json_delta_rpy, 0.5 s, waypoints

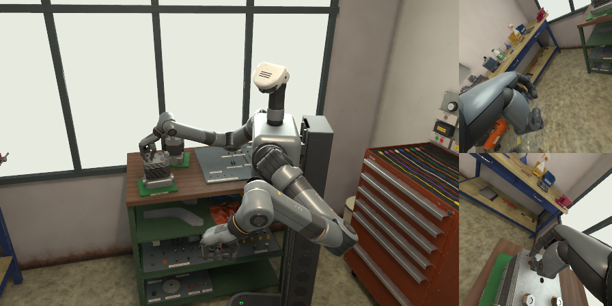R 642 -271 186, 0 -1 -100, 99 10 0, 0, tips 11 34 122, 24 55 124, 6 45 64, -14 43 56. L 219 512 284, 0 0 -100, -98 19 0, 10, tips 18 -28 107, 26 -65 109, 6 -44 75, -13 -40 67. Camera 152 1247 957, 5 -90 -43, -100 -6 2

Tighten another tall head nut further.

{"right": {"position": {"x": -0.7, "y": -1.6, "z": 1.9}, "rotation": {"roll": -0.4, "pitch": -0.3, "yaw": -12.5}, "thumb": {"thumb_x": 17.8, "thumb_y": 31.7, "thumb_z": -14.6}, "index": {"index_x": -2.9, "index_y": -28.5, "index_z": -16.8}, "middle": {"middle_x": 0.0, "middle_y": 0.0, "middle_z": -0.1}, "ring": {"ring_x": 0.2, "ring_y": -0.4, "ring_z": 0.4}}, "left": {"position": {"x": -0.6, "y": -0.5, "z": 0.3}, "thumb": {"thumb_x": 0.0, "thumb_y": 0.2, "thumb_z": 0.1}, "index": {"index_x": -0.2, "index_y": -0.1, "index_z": -0.4}, "middle": {"middle_x": 0.0, "middle_y": 0.0, "middle_z": -0.4}, "ring": {"ring_x": 0.0, "ring_y": 0.0, "ring_z": 0.1}}}
